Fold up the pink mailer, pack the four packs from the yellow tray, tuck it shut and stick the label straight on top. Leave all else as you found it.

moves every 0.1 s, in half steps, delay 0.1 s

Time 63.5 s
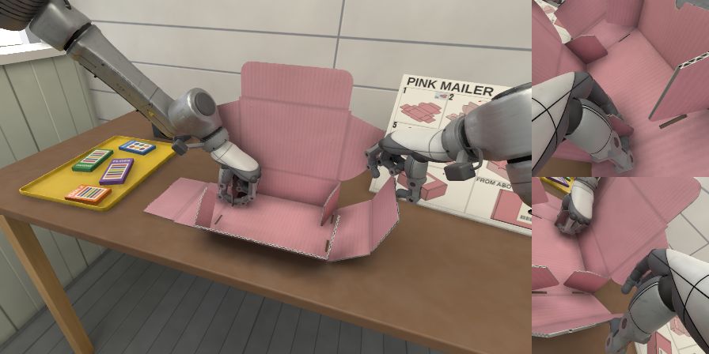C532 R556572361501597525448479583024t515523621i517580624m507547580r489543571e591486258 L487604385495600501402495521001t516470620i522455617m507452568r489453560e400500380

R440476521t500502501 Lt502474493
R438486522t500501501 Lt502474493
R440496521t500500501 Lt502474494
R442504521t500499501 Lt502474494
R474512510 Lt502474494
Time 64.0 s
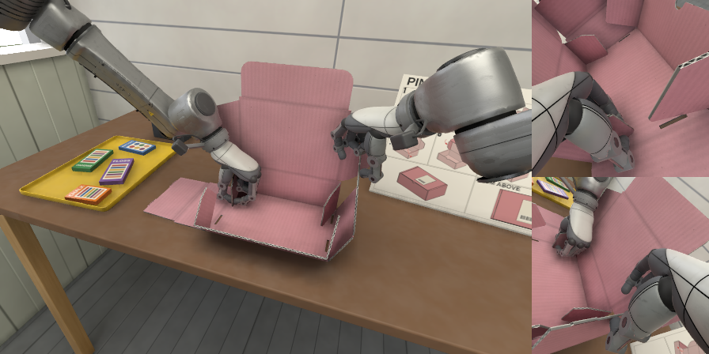C532 R540566367501597525448479583024t515524622i517580624m507547580r489543571e589480268 L487604385495600501402495521001t516470620i522455617m507452568r489453560e400499380

R531518491t500499500 Lt502474493
R571524480t500499500 Lt502474493
R586528473 Lt502474493
R588532473t500499500 Lt502474494
R587538475 Lt502474494
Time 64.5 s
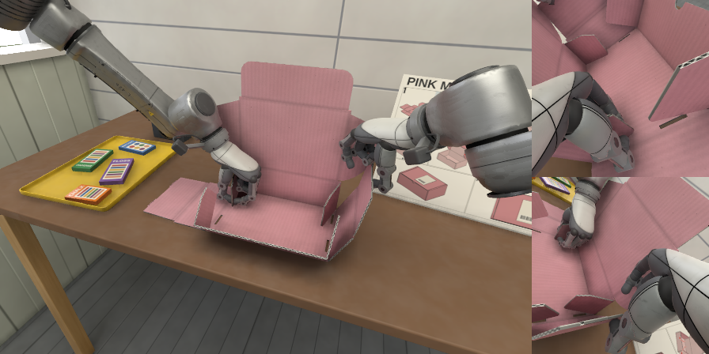C532 R548571364501597525448479583025t515522623i517580624m507547580r489543571e590485262 L487604385495600501402495521001t516470620i522455617m507452568r489453560e400499380

R576538468496510507500 Lt502474493
R558532454490526522500 Lt502474493
R542524444484538532500 Lt502474493
R529520440482546538500 Lt502474494
R520518438481550541500 Lt502474494
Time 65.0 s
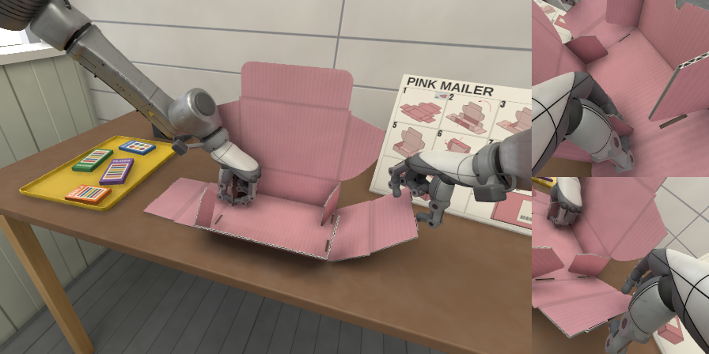C532 R566579354492598520461479590026t515521623i517580624m507547580r489543571e591491248 L487604385495600501402495521001t516470620i522455617m507452568r489453560e400499380

R520518438481550541500 Lt502474493
R518516441482546538500 Lt502474493
R516516448485542535500 Lt502474493
R510512464488530524500 Lt502474493
R504506484493514510500 Lt502474494
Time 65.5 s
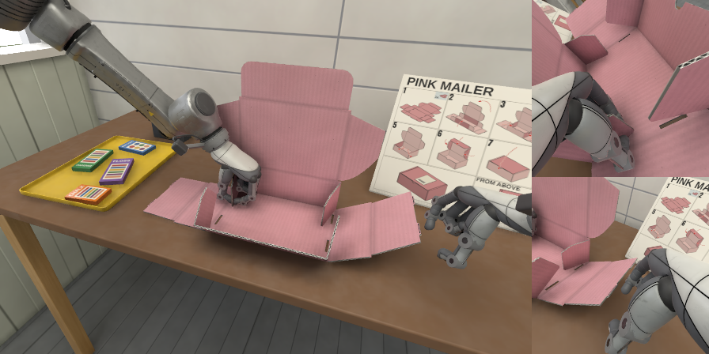C532 R570583336463592514511490599026t515521623i517580624m507547580r489543571e591492232 L487604385495600501402495521001t516470620i522455617m507452568r489453560e400500380

Lt502474493
Lt502474493
Lt502474493
Lt502474494
Lt502474494
R497500503 Lt502474493
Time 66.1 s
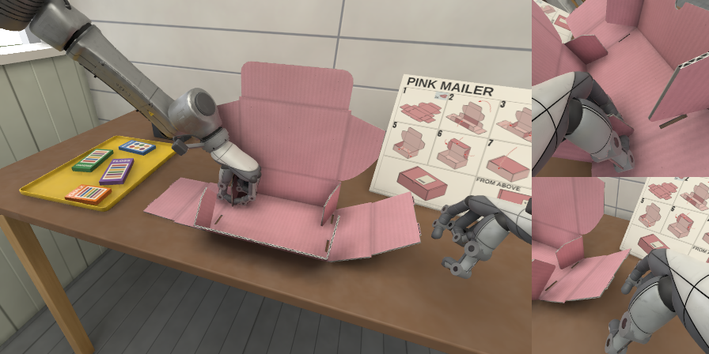C532 R571584332457589514522496597026t515521623i517580624m507547580r489543571e591492230 L487604385495600501402495521001t516470620i522455617m507452568r489453560e400500380

Lt502474493
Lt502474493
Lt502474494
Lt502474494
Lt502474493
Rt499498503i500504504m499500505 Lt502474493
Rt497490509i502514511m499504524 Lt502474493
Rt495478511i504524511m498528546 Lt502474494
Rt495474507i505522506m500554547 Lt502474494
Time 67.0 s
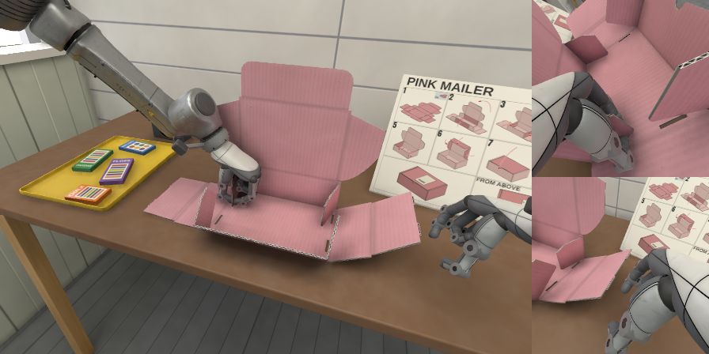C532 R571584333457589514522495597032t514518627i517586629m507547588r489543571e591492230 L487604385495600501402495521001t516470620i522455617m507452568r489453560e400500380

Rt497480502i506515501m499558529 Lt502474493
Ri505507500m502536508 Lt502474493
Rt499496499i504504499m501517500 Lt502474493
Lt502474494
R499504502m501504500 Lt502474494
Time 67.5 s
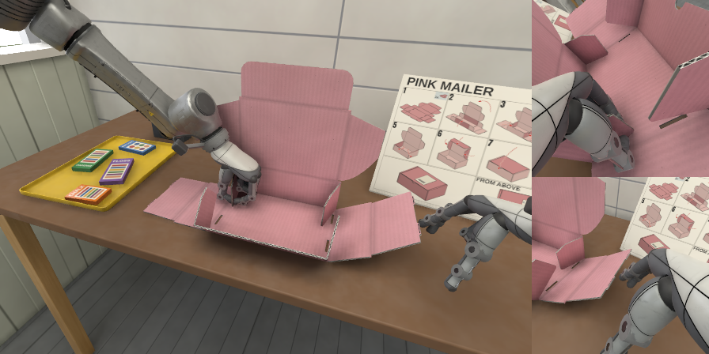C532 R571584333457589514522495597102t509491633i525610636m506609635r489543571e591492230 L487604385495600501402495521001t516470620i522455617m507452568r489453560e400500380

R495518504 Lt502474493
R487532506i500504499 Lt502474493
R476526511502500501500 Lt502474493
R468508511 Lt502474494
R462486513504502499500 Lt502474494
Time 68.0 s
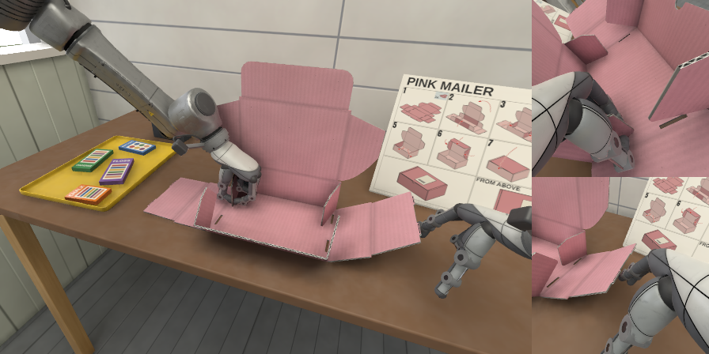C532 R568589334457589514522495597104t509490633i525611635m507613635r489543571e590498231 L487604385495600501402495521001t516470620i522455617m507452568r489453560e400500380

R460468514508504498500 Lt502474493
R458462512510504497500 Lt502474493
R456464513512504497500 Lt502474493
R451474516518504497500 Lt502474493
R447486517526504497500 Lt502474494
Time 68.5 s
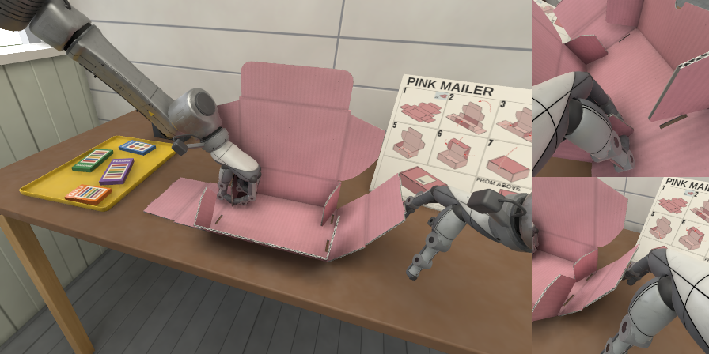C532 R558582336459589521524489596104t509490633i525612635m507613635r489543571e589503225 L487604385495600501402495521001t516470620i522455617m507452568r489453560e400500380

R445496512532500497500 Lt502474494
R444502501536496496500i501500500 Lt502474493
R445510491541490497500 Lt502474493
R447518482543486496500 Lt502474493
R447522488535496498500 Lt502474493
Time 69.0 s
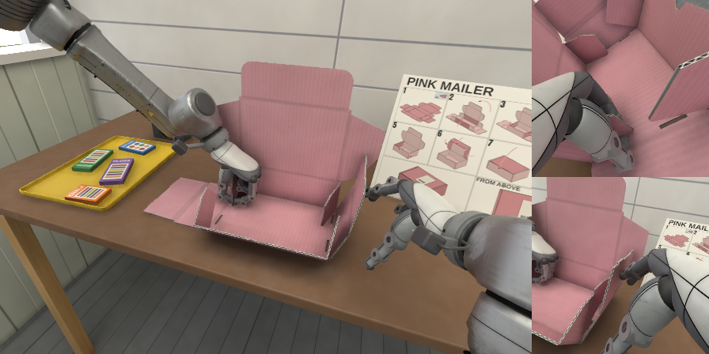C532 R543579339461579547521458588104t509490633i525612635m507613635r489543571e572533210 L487604385495600501402495521001t517470620i522455617m507452568r489453560e400500380

R444520500525506501500 Lt502474493
R443518512515514502500 Lt502474493
R447514519507518502500t501504500i501498500m500498500 Lt502474493
R465508523499514502500t501506501i501494501m500494500 Lt502474493
R479502523493508504500i501496500 Lt502474493
